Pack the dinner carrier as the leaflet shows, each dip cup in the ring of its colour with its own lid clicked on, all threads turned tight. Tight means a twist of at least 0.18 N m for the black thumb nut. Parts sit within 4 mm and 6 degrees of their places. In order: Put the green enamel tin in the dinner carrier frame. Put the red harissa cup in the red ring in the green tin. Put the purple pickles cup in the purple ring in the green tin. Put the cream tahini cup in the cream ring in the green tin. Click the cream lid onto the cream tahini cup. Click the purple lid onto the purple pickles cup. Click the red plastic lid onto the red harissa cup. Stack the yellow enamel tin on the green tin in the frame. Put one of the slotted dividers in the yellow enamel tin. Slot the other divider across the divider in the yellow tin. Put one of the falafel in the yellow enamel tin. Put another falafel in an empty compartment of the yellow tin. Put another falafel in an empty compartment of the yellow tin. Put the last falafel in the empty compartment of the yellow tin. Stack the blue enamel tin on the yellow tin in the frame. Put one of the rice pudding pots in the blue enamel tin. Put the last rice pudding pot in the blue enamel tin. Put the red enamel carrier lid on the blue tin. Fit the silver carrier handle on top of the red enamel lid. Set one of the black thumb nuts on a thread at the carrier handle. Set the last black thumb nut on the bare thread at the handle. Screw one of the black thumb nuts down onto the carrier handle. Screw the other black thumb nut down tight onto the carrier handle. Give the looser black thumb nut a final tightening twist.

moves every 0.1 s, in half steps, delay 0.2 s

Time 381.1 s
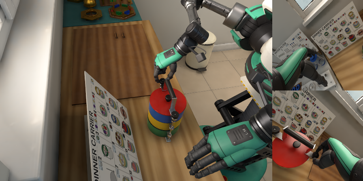C548 R531655403501600498402501482011t515529624i516566625m506544566r490541559l479540553e568611495 L549624308501600499598499518096t515512623i521394624m504394625r487393622l472396602e636626285

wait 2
Rt501506499i501494499m500500502r500500501l500500501
Rt500497500i500503500m500499503r500499503l500499502
Rt499495500i501505500m500499503l501499503
Rt494496500i506503500m500500503r500499503
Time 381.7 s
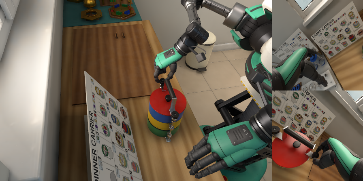C548 R531655403501600498402501482012t515529624i516566626m506545563r490542556l478542551e568611495 L549624308501600499598499518096t515512623i521394624m504394625r487393622l472396602e636626285

Rt488501500i512499500l501500502
Rt485506500i515494500m500500502r500500502
Rt488509500i511492500m500500502l500500501
Rt496509500i504491499r500500502l500500501
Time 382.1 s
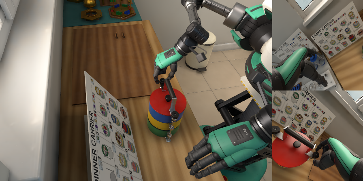C548 R532655403501600498402501482017t509525624i522569626m506544567r490540560l479541554e568611495 L549624308501600499598499518096t515512623i521394624m504394625r487393622l472396602e636626285

Rt504510499i497490498
Rt508511499i493489498m500500501
Rt509506500i494493499l500500501
Rt508504500i495494498m500500501
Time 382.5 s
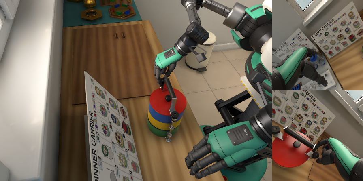C548 R531655403501600498402501482002t500535624i531559625m506544569r490540562l478541556e568611495 L549624308501600499598499518096t515512623i521394624m504394625r487393622l472396602e636626285

Rt509504499i495495497
Rt509504498i494495497r500500501
Rt510505498i493494497
Rt511505498i493494498
